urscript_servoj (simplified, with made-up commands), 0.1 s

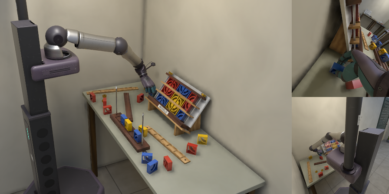R joints 12 103 54 47 68 -79 -29, 679 -34 51, 22 -6 -97, -12 -99 4, 18, tips 15 30 124, 24 63 125, 7 63 125, -10 40 62, -21 40 56. Torso joints 889. Base. Camera -419 -1515 960, 51 73 -45, 83 -56 4
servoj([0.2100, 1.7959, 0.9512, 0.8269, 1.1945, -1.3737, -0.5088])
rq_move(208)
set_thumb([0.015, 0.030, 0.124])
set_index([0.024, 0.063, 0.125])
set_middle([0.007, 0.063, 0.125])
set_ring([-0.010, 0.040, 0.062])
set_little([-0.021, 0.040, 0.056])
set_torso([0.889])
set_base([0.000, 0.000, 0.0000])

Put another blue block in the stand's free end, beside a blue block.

servoj([0.2380, 1.7501, 0.9522, 0.9009, 1.1959, -1.3927, -0.5046])
rq_move(247)
set_thumb([0.016, 0.040, 0.121])
set_index([0.023, 0.057, 0.123])
set_middle([0.006, 0.058, 0.123])
set_ring([-0.010, 0.040, 0.059])
set_little([-0.020, 0.041, 0.054])
set_base([0.000, 0.000, 0.0001])
